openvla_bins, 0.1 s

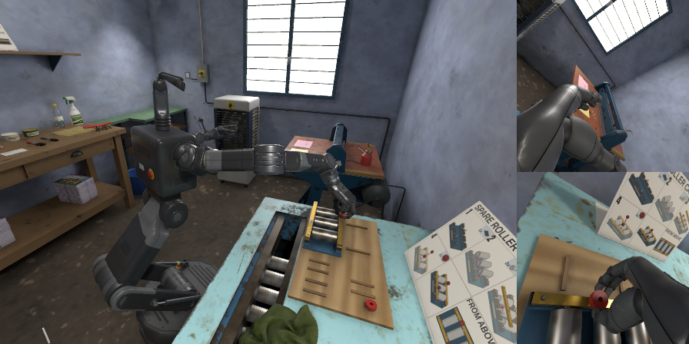R 343 170 992, -2 91 42, 74 30 -61, 21, tips 12 28 124, 24 64 125, 6 63 124, -10 43 56, -22 42 51. L -155 -266 1508, 99 -4 -10, -7 38 -92, 96, tips 15 12 123, 21 -106 124, 4 -106 125, -13 -107 122, -28 -104 102. Base. Camera 651, 3 -91 -42

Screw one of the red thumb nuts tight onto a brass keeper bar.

128 128 128 128 128 128 63 128 127 128 128 129 128 128 130 128 128 128 128 128 128 128 128 128 128 128 128 128 255 128 128 128 128 128 128 128 128 128 128 128 128 128 128 128 128 128 128
